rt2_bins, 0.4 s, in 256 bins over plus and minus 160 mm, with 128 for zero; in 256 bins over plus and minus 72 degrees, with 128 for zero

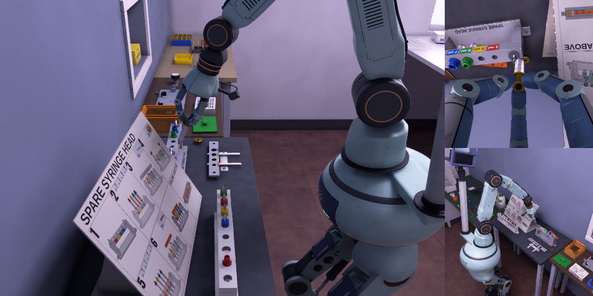R 438 -105 1016, 34 -7 -94, 61 77 17, 8, tips 0 -12 146, 10 6 146, -11 6 146. Base. Camera 401 823 1452, -5 -87 -49, -100 5 1

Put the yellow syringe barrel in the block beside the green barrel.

0 157 73 121 132 148 125 255 128 128 128 128 128 128 128 128 128 128 128 128
